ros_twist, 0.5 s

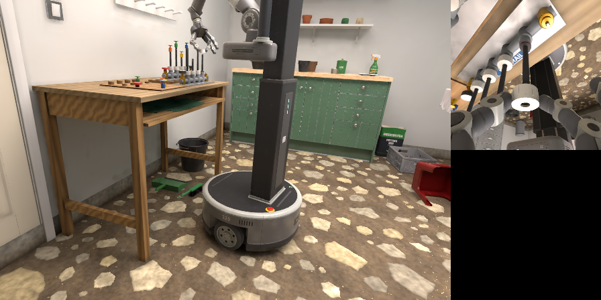R 532 -189 1062, -42 25 -87, -57 -82 4, 33, tips 0 -30 176, 30 94 176, 0 26 177, -30 94 177. Base. Camera -606 1357 999, 48 -81 -32, -85 -52 5

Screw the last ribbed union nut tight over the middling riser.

twist: {linear: {x: -0.001, y: -0.001, z: -0.059}, angular: {x: 0.00, y: 0.00, z: 0.00}}
gripper: {position: 0.018}
thumb: {thumb_x: 0.000, thumb_y: 0.000, thumb_z: 0.000}
index: {index_x: 0.000, index_y: 0.000, index_z: 0.000}
middle: {middle_x: 0.000, middle_y: 0.000, middle_z: 0.000}
ring: {ring_x: 0.000, ring_y: 0.000, ring_z: 0.000}
cmd_vel: {linear: {x: 0.000, y: 0.000}, angular: {z: 0.000}}
